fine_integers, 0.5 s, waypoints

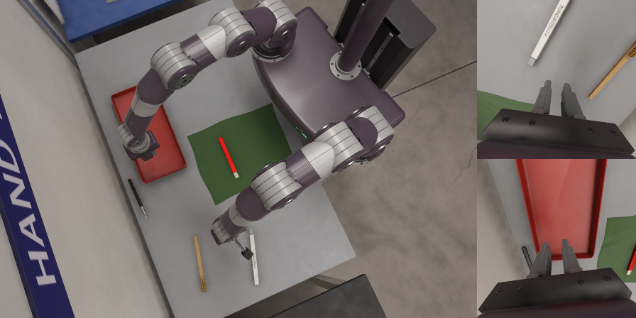R 541 -203 91, 0 0 -100, -99 15 0, 24. L 483 159 72, -1 0 -100, 99 -14 -1, 23. Base. Camera 493 246 1462, -12 -18 -98, -80 61 -1
54061,-20309,9071,-20486,23755,-22,2401,48292,15920,7240,-23747,-20525,107,2297,0,0,0

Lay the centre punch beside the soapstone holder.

54001,-20305,9094,-20476,23742,3,2401,48228,15925,7266,-23741,-20523,105,2297,5044,5787,328
